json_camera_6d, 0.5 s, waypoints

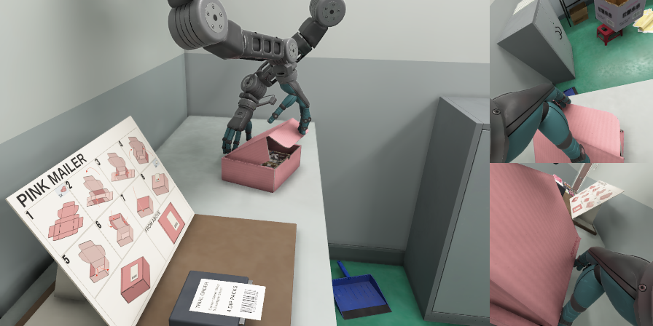R -14 -55 1362, -2 91 40, -52 34 -79, 96, tips 15 -13 123, 21 105 124, 4 106 125, -13 107 122. L 132 -117 1189, -37 89 28, -88 -24 -40, 96, tips 15 12 123, 21 -106 124, 5 -106 125, -12 -108 122. Base. Camera 1358, 1 -92 -40
{"right": {"position": [-0.014, -0.055, 1.362], "rotation": [0.854, 0.227, -0.469, -0.520, 0.336, -0.785], "gripper": 0.096, "thumb": [0.015, -0.013, 0.123], "index": [0.021, 0.105, 0.124], "middle": [0.004, 0.106, 0.125], "ring": [-0.013, 0.107, 0.122]}, "left": {"position": [0.132, -0.117, 1.189], "rotation": [0.284, 0.392, -0.875, -0.885, -0.245, -0.396], "gripper": 0.096, "thumb": [0.015, 0.012, 0.123], "index": [0.021, -0.106, 0.124], "middle": [0.005, -0.106, 0.125], "ring": [-0.012, -0.108, 0.122]}, "base": [0.000, 0.000, 0.000]}

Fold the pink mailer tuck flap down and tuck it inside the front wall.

{"right": {"position": [-0.014, -0.055, 1.362], "rotation": [0.854, 0.226, -0.469, -0.520, 0.336, -0.785], "gripper": 0.095, "thumb": [0.015, -0.013, 0.123], "index": [0.021, 0.105, 0.124], "middle": [0.004, 0.107, 0.126], "ring": [-0.013, 0.107, 0.122]}, "left": {"position": [0.105, -0.083, 1.217], "rotation": [0.314, 0.390, -0.866, -0.873, -0.240, -0.425], "gripper": 0.096, "thumb": [0.015, 0.012, 0.123], "index": [0.021, -0.106, 0.124], "middle": [0.004, -0.106, 0.125], "ring": [-0.013, -0.105, 0.122]}, "base": [0.000, 0.000, 0.000]}
